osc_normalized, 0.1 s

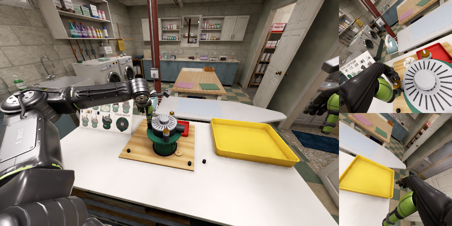R 578 -239 1209, -1 0 -100, 100 -4 -1, 96, tips 15 -12 123, 21 106 124, 4 106 125, -13 107 122, -28 104 102. L 479 361 1078, -1 0 -100, -80 -60 1, 17, tips 15 -31 124, 24 -62 125, 6 -63 124, -10 -42 56, -22 -42 51. Base. Camera 101 42 1424, 74 39 -55, 47 -88 0

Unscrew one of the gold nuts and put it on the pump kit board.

[0.000, -0.002, 0.000, 0.000, 0.000, 0.000, -1.00, 0.000, 0.000, 0.000, 0.000, 0.000, 0.000, 0.000, 0.000, 0.000, 0.000, 0.000, 0.000, 0.000, 0.000, 0.000, 0.003, -0.001, 0.008, 0.010, -0.010, 0.342, 0.95, 0.000, 0.000, 0.000, 0.000, 0.000, 0.000, 0.000, 0.000, 0.000, 0.000, 0.000, 0.000, 0.000, 0.000, 0.000, 0.000, 0.000, 0.000]
